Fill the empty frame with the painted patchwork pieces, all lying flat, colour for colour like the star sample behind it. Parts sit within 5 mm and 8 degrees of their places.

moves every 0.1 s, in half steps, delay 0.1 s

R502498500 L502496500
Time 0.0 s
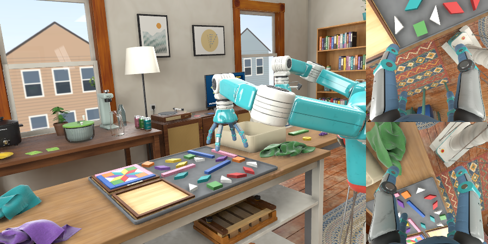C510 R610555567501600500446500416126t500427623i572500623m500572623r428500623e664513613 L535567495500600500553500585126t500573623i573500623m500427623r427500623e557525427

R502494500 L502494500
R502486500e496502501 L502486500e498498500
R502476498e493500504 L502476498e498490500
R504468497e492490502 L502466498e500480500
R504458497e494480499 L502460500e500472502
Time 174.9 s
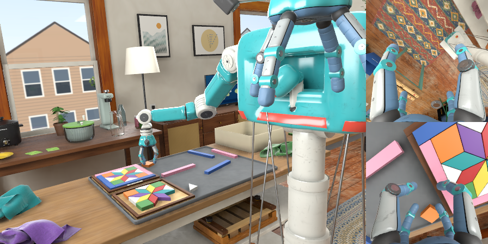C510 R452604578501600496421503561054t500466623i534500623m500534623r466500624e517543569 L538507329500600499440501580126t500573623i573500623m500427623r427500623e598476330

R472520586507486502500
R477524562504490501500
R483524539503492501500
R489518520
R494512508
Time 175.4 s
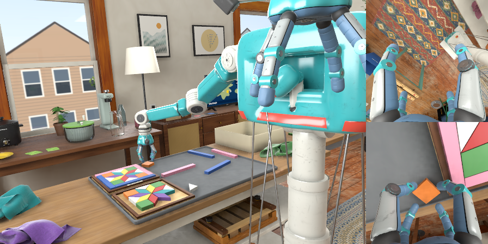C510 R447607596500600500415500552054t500466623i534500623m500534623r466500624e506537569 L538507329500600499439501580126t500573623i573500623m500427623r427500623e598476330

hold
hold
R496522499499502498500
R497534503499504498500
R497534503
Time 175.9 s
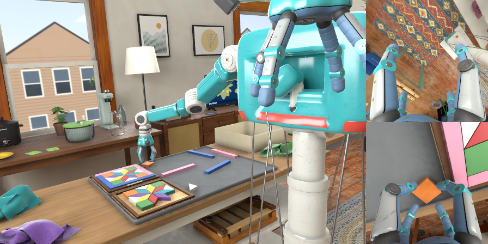C510 R447610597500600500415500553054t500466623i534500623m500534623r466500624e505536568 L538507329500600499440501580126t500573623i573500623m500427623r427500623e598476330

R496526501
R496518499
R497514499
R501512496
R505510494
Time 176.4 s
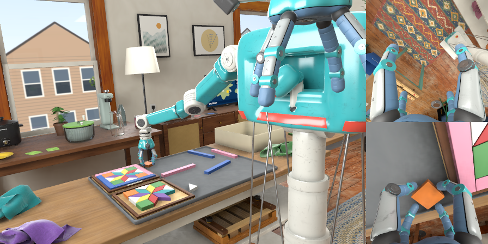C510 R447613597500600500415500553054t500466623i534500623m500534623r466500624e504537566 L538507329500600499440501580126t500573623i573500623m500427623r427500623e598476330

R505508494
R504508492500500500500
R502508493
hold
R494508502
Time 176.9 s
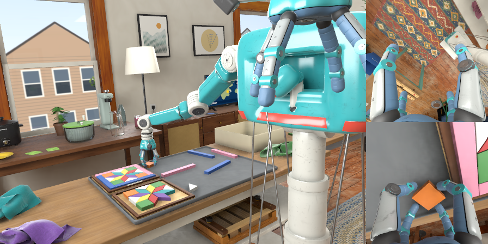C510 R450613596500600500415500553054t500466623i534500623m500534623r466500624e508539568 L538507329500600499440501580126t500573623i573500623m500427623r427500623e598476330

R489510504
R488512502
R492514500
hold
hold
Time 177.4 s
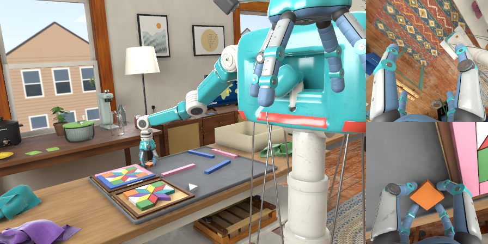C510 R449614597500600500415500553054t500466623i534500623m500534623r466500624e506539567 L538507329500600499440501580126t500573623i573500623m500427623r427500623e598476330

hold
R495508497t500505500i495500500m500495500r506500500
R495508497500502500500
Rt500505500i495500500m500495500r506500500
Rt500505500i494500500m500495500r506500499
R496508499499500498500t500501500i499500500m500497500r502500499
Rt500503499i494500498m500494498r507500498
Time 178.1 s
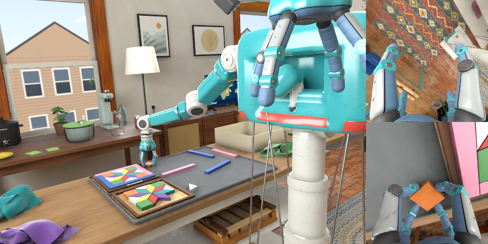C510 R449614596500600501416499554045t500471623i530500624m500530624r471500624e506539567 L538507329500600499440501580126t500573623i573500623m500427623r427500623e598476330

R496502499t500507497i489500496m500489496r512500496
R496494499t500510496i485500494m500486494r515500494
R496480499i486500495m500487495
R497472497
R502476485500502500500r514500495
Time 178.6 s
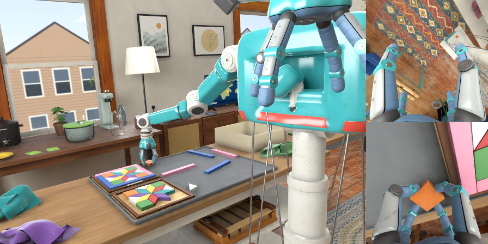C510 R449611596500600501416500554042t500472623i528500623m500528623r473500623e507538568 L538507329500600499440501580126t500573623i573500623m500427623r427500623e598476330

R506482467498504501500
R518484442499506503500
R526482421499510504500
R534492401499512504500
R536502388499512503500
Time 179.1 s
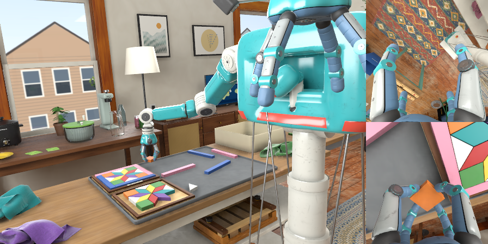C510 R453604585498600501419498558042t500472623i528500623m500528623r473500623e518541572 L538507329500600499440501580126t500573623i573500623m500427623r427500623e598476330

R537506384497512503500
R537506384497514505500
R537506384499514504500
R537508384499512504500
R537508384497512505500
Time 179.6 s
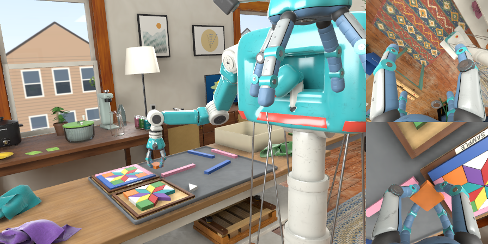C510 R464603555493600501427494568042t500472623i528500623m500528623r473500623e531551566 L538507329500600499440501580126t500573623i573500623m500427623r427500623e598476330

R540508385497514505500
R540506385499514504500
R539506383499512504500
R537506384499512504500e566520469
R538508388499512504500e563518468
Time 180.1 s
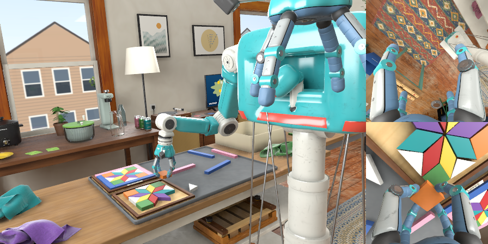C510 R475603524488599502436491576042t500472623i528500623m500528623r473500623e537562552 L538507329500600499440501580126t500573623i573500623m500427623r427500623e598476330

R535514397501512504500e563516468
R531518411501510504500e563512474
R521518433499508503500e559506488
R513518456e556500506
R504518478500502500500
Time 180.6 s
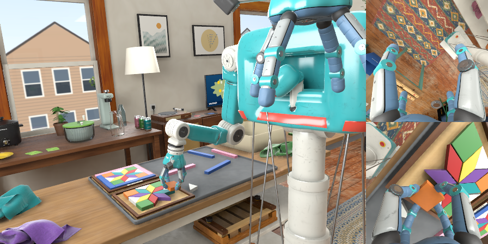C510 R484605499484599504445488582042t500472623i528500623m500528623r473500623e541568537 L538507329500600499439501580126t500573623i573500623m500427623r427500623e598476330

R498516492
R497514497
R497510499
hold
hold
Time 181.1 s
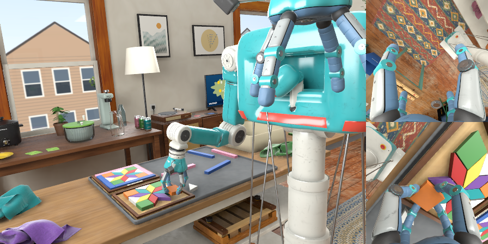C510 R485607496484599504445488583042t500472623i528500623m500528623r473500623e541569535 L538507329500600499440501580126t500573623i573500623m500427623r427500623e598476330

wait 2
R498510501
R499512503498500501500
R498516501
R496518499
R494516500
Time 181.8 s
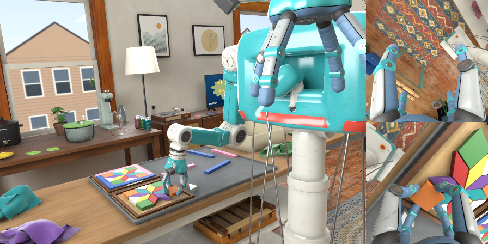C510 R485609496484599503445489583042t500472623i528500623m500528623r473500623e542568535 L538507329500600499440501580126t500573623i573500623m500427623r427500623e598476330

R492510500
R492508500
R492508500
hold
hold
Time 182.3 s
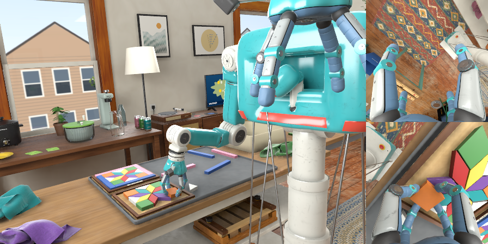C510 R484610497484599503445489583042t500472623i528500623m500528623r473500623e542568535 L538507329500600499440501580126t500573623i573500623m500427623r427500623e598476330

hold
Rt500505499i493500498m500493498r507500498
R497508499t500499500i499500500m500499500r501500500
Rt500498500i501500500m500501500r499500500
Rt500497500i503500500m500503500r497500500
Rt500497500i503500500m500504500r497500500
R497502499m500503500
R496488499i502500500r497500500
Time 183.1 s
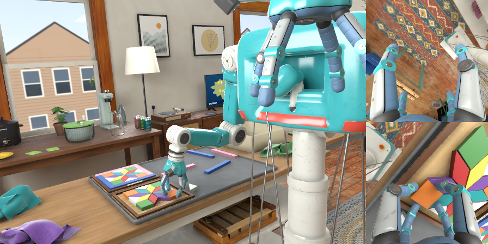C510 R484610497484599503445489583050t500468623i532500623m500532623r469500623e542568535 L538507329500600499440501580126t500573623i573500623m500427623r427500623e598476330

R501478504499498498500t500499500
R529488533499486490500
R562506564500472481500
R576516581500466479500m500501500e598448620
R572516576500468479500e594440613
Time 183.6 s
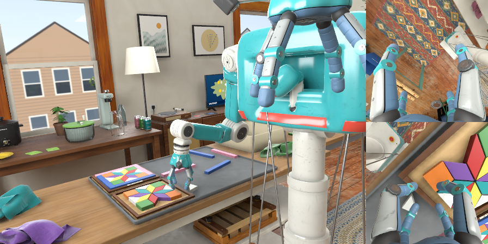C510 R494607506492600501434494575052t500467623i533500623m500533623r467500623e546566543 L538507329500600499440501580126t500573623i573500623m500427623r427500623e598476330

R543510545500480485500
R513508515500492494500
hold
R497508499
hold
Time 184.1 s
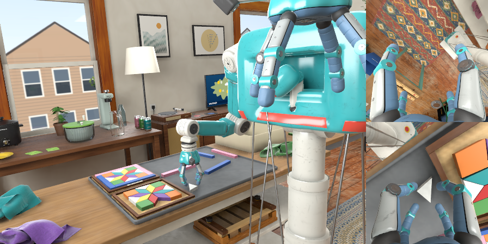C510 R502608514500600500425500566053t500467623i533500623m500533623r467500623e551561554 L537507329500600499440501580126t500573623i573500623m500427623r427500623e598476330

hold
R497518499500504500500t500504500i495500500m500496500r505500500
R497530499500506500500t500505500m500495500
R498532501r505500500
R498526501i496500499m500496499r504500499
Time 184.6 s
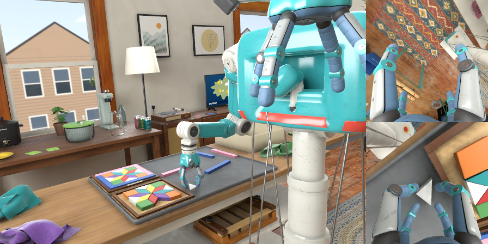C510 R502611515500600500426500568046t500471623i529500623m500530623r470500623e552561553 L538507329500600499440501580126t500573623i573500623m500427623r427500623e598476330

R499518498t500506498i490500497m500491497r510500497
R501510497t500501500i499500500m500499500r501500500
R504506499r498500501
R506506500
R506506500
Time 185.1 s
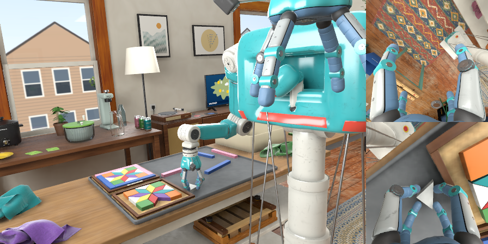C510 R503613515500600500426500568040t500473623i526500623m500527623r474500623e553561553 L538507329500600499440501580126t500573623i573500623m500427623r427500623e598476330

R506506498t500499500r499500500
R506506498i501500500
hold
R496506499
R491508499
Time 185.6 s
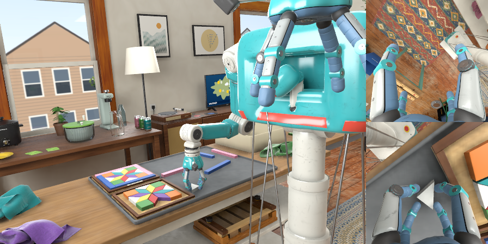C510 R505613515500600500426500568042t500472623i527500623m500527623r472500623e555561553 L538507329500600499440501580126t500573623i573500623m500427623r427500623e598476330

R491510499
R493512498
hold
R497506499
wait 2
R500506500t500504500i496500500m500497500r504500500
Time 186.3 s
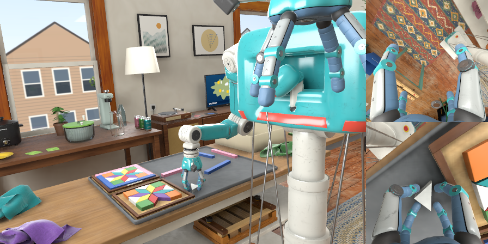C510 R504614515500600500426500568042t500472623i528500623m500527623r472500623e554561553 L538507329500600499440501580126t500573623i573500623m500427623r427500623e598476330

Ri495500500m500496500r505500500
R500506500t500504500m500496500r505500500
Rt500504500i495500500m500496500r505500500
Rt500504500i495500500m500496500r505500500
Rt500505500i495500500m500496500r505500500
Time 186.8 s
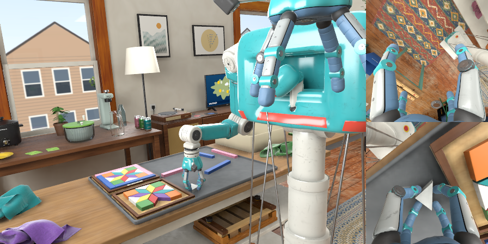C510 R504614515500600500426500568034t500477623i523500623m500524623r477500623e555561553 L538507329500600499440501580126t500573623i573500623m500427623r427500623e598476330

Rt500501500i499500500m500499500r501500500
Rt500504498i494500497m500495498r506500497
R497500499t500507497i489500495m500490496r512500495
R497492499t500510495i486500493m500487494r515500493
R497480499t500509496
R497472499i489500496m500490496
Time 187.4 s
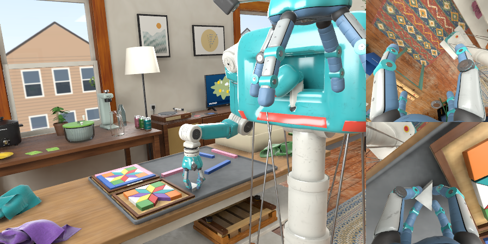C510 R504613515500600500426500568028t500479623i519500622m500520622r479500623e555561553 L538507329500600499440501580126t500573623i573500623m500427623r427500623e598476330

R492474494500492500500i490500496m500492497
R488480487501480497500
R481482479501464496500
R473484475500452494500
R467492468502442493500
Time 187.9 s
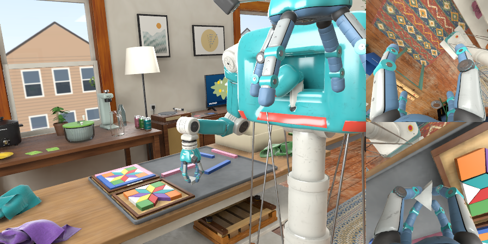C510 R502605513501600501417500556028t500479623i519500622m500519622r479500623e548561555 L538507329500600499440501580126t500573623i573500623m500427623r427500623e598476330

R466502465504436492500
R465506463506432492500
R463506463504432492500t500510496i490499496m499492497r514499493
R463506463504432492500i490499496m499492497r514499493
R463506463506432494500i490498496m499492496r514498493
